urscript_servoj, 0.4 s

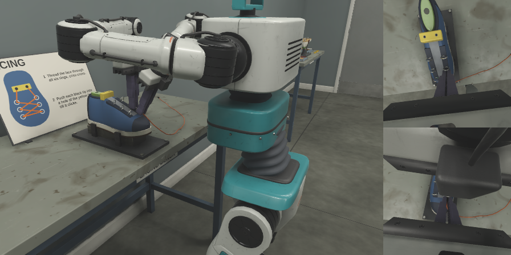R joints 100 0 -96 110 -111 92 -68, 404 63 981, 49 -1 -87, -3 -100 -1, 6. L joints 97 24 -89 99 96 -92 -106, 440 63 994, 2 0 -100, -2 -100 0, 2. Torso joints 376. Base. Camera -227 812 1301, 46 -81 -37, -86 -50 1
servoj([1.7384, 0.0008, -1.6780, 1.9243, -1.9297, 1.6002, -1.1784]) # right
rq_move(243) # right
servoj([1.6929, 0.4125, -1.5558, 1.7230, 1.6710, -1.6125, -1.8518]) # left
rq_move(251) # left
set_torso([0.376])
set_base([0.000, 0.000, 0.0000])

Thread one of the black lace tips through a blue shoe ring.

servoj([1.7377, 0.0000, -1.6782, 1.9202, -1.9297, 1.6016, -1.1765]) # right
rq_move(213) # right
servoj([1.6938, 0.4124, -1.5548, 1.7232, 1.6744, -1.6150, -1.8517]) # left
rq_move(255) # left
set_base([0.000, 0.000, -0.0003])
